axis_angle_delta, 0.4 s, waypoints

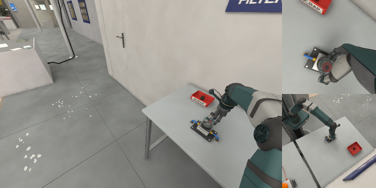R 592 64 89, -46 39 -80, 62 -51 -60, 65, tips 13 6 124, 21 86 125, 3 86 125. Base. Camera 15 215 626, 69 39 -61, 49 -87 0

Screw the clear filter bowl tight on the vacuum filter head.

position: -0.4 0.0 -0.1; rotation: 0.00 0.01 -1.00 54.4; gripper: 5.0; thumb: 0.5 1.1 0.0; index: 0.0 -0.8 0.0; middle: 0.1 -0.4 0.0
base: 0.0 0.0 0.0
